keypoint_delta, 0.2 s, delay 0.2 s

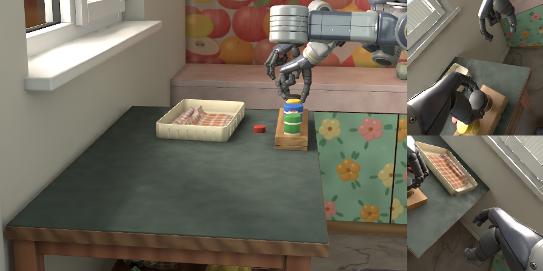R 268 391 2208, 0 100 -1, -99 0 -12, 64, tips 15 7 124, 24 86 125, 6 86 125, -10 40 66, -21 39 59. L 270 414 1982, -5 100 4, 78 6 -62, 41, tips 15 -17 124, 24 -73 125, 6 -73 125, -10 -43 56, -22 -42 51. Base. Camera 1278, 0 26 97, 100 0 0

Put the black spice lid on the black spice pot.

R500500500504500501495500500t500500500i500501500m500500500r500500500l500500500 L500504500488499510511500491t503467491i498516496m500516495r500500500l501501500 B500500500
